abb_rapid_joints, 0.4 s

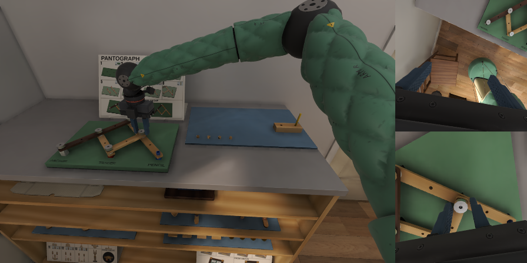R joints 112 11 -113 92 -68 72 93, 755 141 67, 0 0 -100, -33 -94 1, 34. L joints 169 67 -134 101 121 -116 30, 548 542 485, 0 0 -100, 0 -100 0, 110. Torso joints 539. Base. Head -6 34. Camera 149 -4 466, 82 -10 -57, -11 -99 1
T_ROB_R: MoveAbsJ [111.7,10.9,-113.0,91.9,-68.4,71.9,92.6], vmax, fine, tool0;
T_ROB_R: g_MoveTo 34.2;
T_ROB_L: MoveAbsJ [169.0,67.2,-133.7,101.2,121.4,-115.8,30.1], vmax, fine, tool0;
T_ROB_L: g_MoveTo 110.0;
Set_torso [539.1];
Set_base [0.0,0.0,0.0];
Set_head [-6.4,34.1];

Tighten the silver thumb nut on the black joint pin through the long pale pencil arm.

T_ROB_R: MoveAbsJ [108.0,12.2,-108.1,91.9,-72.6,75.8,43.0], vmax, fine, tool0;
T_ROB_L: MoveAbsJ [169.0,67.2,-133.6,101.1,121.5,-115.9,30.1], vmax, fine, tool0;
Set_torso [538.2];
